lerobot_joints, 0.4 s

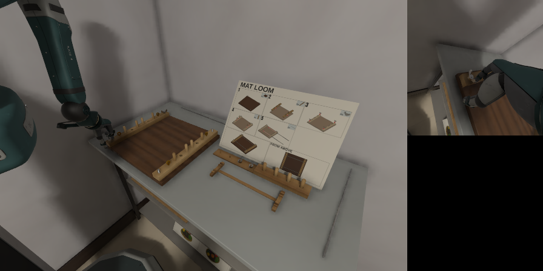R joints -45 62 131 -50 0, 324 286 64, 0 0 -100, 71 71 0, 29, tips 15 18 125, 14 80 125, 7 44 74. Torso joints 797. Base. Camera 194 -486 526, 55 61 -57, 73 -69 -4
{"j1.pos": -45.0, "j2.pos": 62.2, "j3.pos": 130.9, "j4.pos": -50.2, "j5.pos": 0.2, "grip.pos": 30, "thumb_x.pos": 15.2, "thumb_y.pos": 17.6, "thumb_z.pos": 124.8, "index_x.pos": 14.1, "index_y.pos": 79.8, "index_z.pos": 125.1, "middle_x.pos": 6.6, "middle_y.pos": 43.7, "middle_z.pos": 74.3, "t1.pos": 796.6, "forward.pos": 0.0, "left.pos": 0.0, "turn_left.pos": 0.0}

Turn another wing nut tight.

{"j1.pos": -47.8, "j2.pos": 62.8, "j3.pos": 132.2, "j4.pos": -52.3, "j5.pos": 0.1, "grip.pos": 26, "thumb_x.pos": 14.9, "thumb_y.pos": 16.9, "thumb_z.pos": 124.8, "index_x.pos": 14.8, "index_y.pos": 72.8, "index_z.pos": 125.1, "middle_x.pos": 6.6, "middle_y.pos": 43.7, "middle_z.pos": 74.4, "t1.pos": 796.6, "forward.pos": 0.0, "left.pos": 0.0, "turn_left.pos": 0.0}
